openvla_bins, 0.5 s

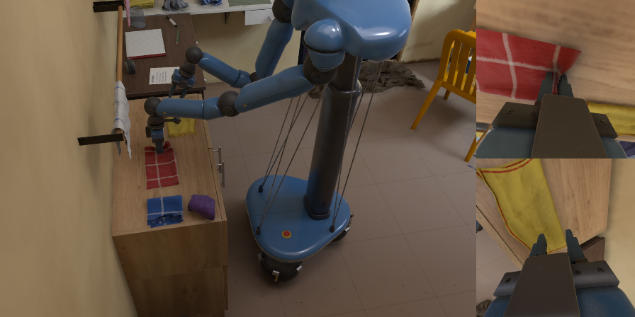R -280 -281 1993, -42 69 59, -90 -25 -35, 40. L -335 -43 1895, -1 73 68, -17 -67 72, 16. Base. Camera 2124, 1 -71 -71

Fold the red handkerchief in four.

128 128 128 128 128 128 109 129 131 124 123 129 126 18 128 128 128
